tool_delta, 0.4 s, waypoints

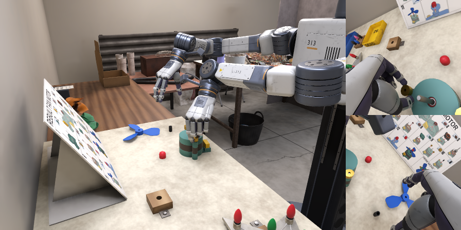R -19 302 940, 0 100 -1, -72 -1 -69, 96, tips 15 -11 124, 23 104 125, 7 104 126, -10 40 66, -21 38 59. L 64 378 724, 0 100 0, 51 0 86, 13, tips 15 -25 125, 15 -63 125, 6 -44 74, -10 -40 66, -21 -39 59. Base. Camera 462, -1 38 92, 100 2 0

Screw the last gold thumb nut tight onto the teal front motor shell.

R501500499t500500500i500500500m500500500r500500500l500500500 L499500500500499531495t500496500i500504500m500500500r500500500l500500499
